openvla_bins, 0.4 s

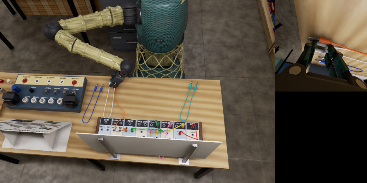R -163 -60 1499, -42 37 83, -12 88 -46, 36. Base. Camera 2160, -7 -46 -88

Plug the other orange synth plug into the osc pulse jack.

128 128 128 128 128 128 78 128 128 128
